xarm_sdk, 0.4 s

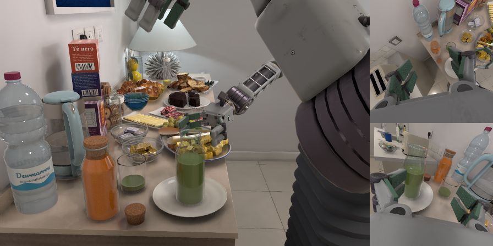R 496 -129 144, 59 78 -22, 80 -60 0, 108. L 572 125 474, 53 -18 -83, -33 -94 0, 84. Camera 494 699 489, 4 -94 -35, -100 -4 0
right.set_servo_cartesian([496.2, -128.9, 144.4, -179.2, -77.4, 52.2])
right.set_gripper_position(818)
left.set_servo_cartesian([571.8, 124.7, 473.8, -179.8, -33.9, -19.5])
left.set_gripper_position(640)

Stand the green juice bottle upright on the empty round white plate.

right.set_servo_cartesian([499.8, -138.6, 148.8, -179.2, -77.4, 52.2])
left.set_servo_cartesian([572.0, 124.9, 473.7, -179.8, -33.9, -19.4])
